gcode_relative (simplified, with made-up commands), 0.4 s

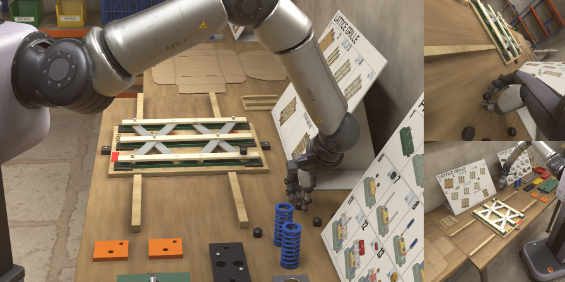R 354 -435 18, 0 0 -100, 71 71 0, 26, tips 13 20 105, 20 59 106, 5 59 105, -8 34 55. Base. Camera -737 -766 628, 83 39 -40, 43 -90 1

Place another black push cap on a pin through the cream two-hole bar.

G91 G1 X0.1 Y0.5 Z-0.5 A0.0 B0.0 C0.0 S15.6
M100 (thumb) -0.2 6.1 0.0
M100 (index) 0.0 -6.6 0.0
M100 (middle) 0.0 -4.1 0.0
